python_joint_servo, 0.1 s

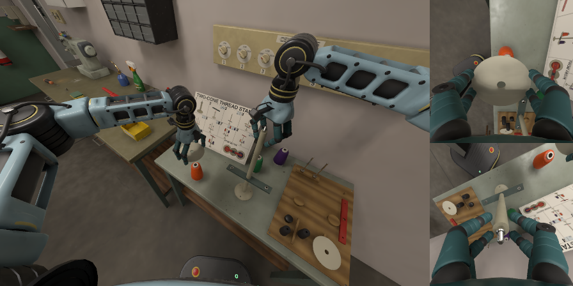R joints 110 37 -93 99 -72 97 -155, 459 -126 364, -1 0 -100, 79 61 -1, 27, tips 18 -22 131, 19 21 131, -19 22 131, -19 -22 131. L joints 96 36 -98 96 -86 85 29, 487 128 237, 0 0 -100, 86 -50 0, 86, tips 19 51 132, 19 -51 132, -19 -52 132, -19 51 132. Torso joints 703. Base. Camera 134 6 675, 68 5 -74, 8 -100 0
right.servo_j([1.920, 0.650, -1.625, 1.722, -1.264, 1.687, -2.711])
right.gripper.move(0.027)
right.move_thumb(0.018, -0.022, 0.131)
right.move_index(0.019, 0.021, 0.131)
right.move_middle(-0.019, 0.022, 0.131)
right.move_ring(-0.019, -0.022, 0.131)
left.servo_j([1.674, 0.632, -1.714, 1.684, -1.499, 1.478, 0.515])
left.gripper.move(0.086)
left.move_thumb(0.019, 0.051, 0.132)
left.move_index(0.019, -0.051, 0.132)
left.move_middle(-0.019, -0.052, 0.132)
left.move_ring(-0.019, 0.051, 0.132)
torso.move(0.703)
base.move(0.000, 0.000, 0.000)

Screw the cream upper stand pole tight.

right.servo_j([1.904, 0.639, -1.609, 1.709, -1.276, 1.697, -2.869])
right.move_middle(-0.019, 0.021, 0.131)
left.gripper.move(0.071)
left.move_thumb(0.018, 0.036, 0.133)
left.move_index(0.021, -0.030, 0.132)
left.move_middle(-0.017, -0.027, 0.132)
left.move_ring(-0.017, 0.029, 0.132)
